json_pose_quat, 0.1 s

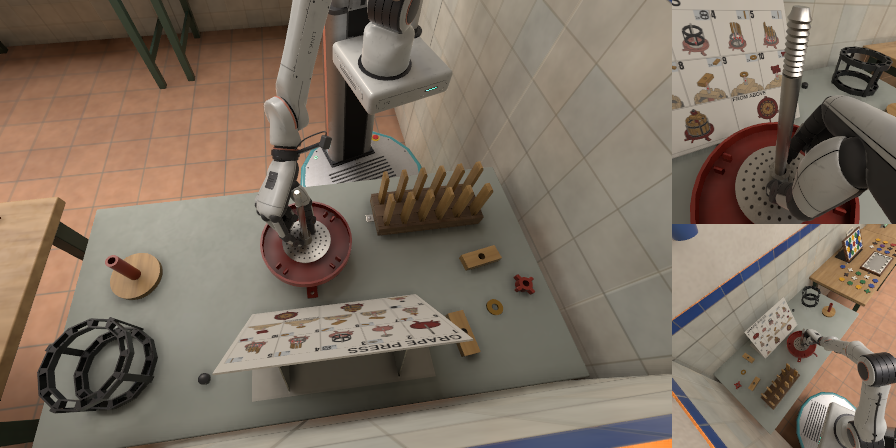R 492 -445 93, 42 23 -88, 48 -88 0, 9, tips 22 46 176, 22 88 177, 9 64 89, -14 61 80, -31 59 72. Base. Camera 853 -512 806, -44 19 -88, 40 92 0
{"arm": {"position": [0.492, -0.445, 0.093], "rotation": [0.062, -0.939, -0.239, -0.240], "gripper": 0.009, "thumb": [0.022, 0.046, 0.176], "index": [0.022, 0.088, 0.177], "middle": [0.009, 0.064, 0.089], "ring": [-0.014, 0.061, 0.080], "little": [-0.031, 0.059, 0.072]}, "base": [0.000, 0.000, 0.000]}

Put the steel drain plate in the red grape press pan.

{"arm": {"position": [0.492, -0.445, 0.084], "rotation": [0.059, -0.939, -0.238, -0.240], "gripper": 0.000, "thumb": [0.026, 0.074, 0.167], "index": [0.026, 0.061, 0.167], "ring": [-0.015, 0.060, 0.079]}}
